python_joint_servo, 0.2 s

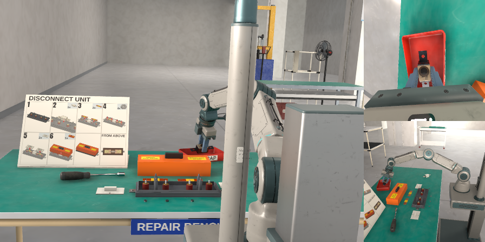R joints 9 60 34 52 -36 53 -85, 825 64 909, 38 4 -93, -89 -26 -37, 29. Torso joints 468. Base. Camera -860 358 1339, 98 -12 -18, -11 -99 4
arm.servo_j([0.157, 1.055, 0.585, 0.910, -0.622, 0.918, -1.482])
arm.gripper.move(0.029)
torso.move(0.468)
base.move(0.000, 0.000, 0.000)

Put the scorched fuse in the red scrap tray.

arm.servo_j([0.153, 1.080, 0.577, 0.911, -0.624, 0.903, -1.481])
arm.gripper.move(0.019)
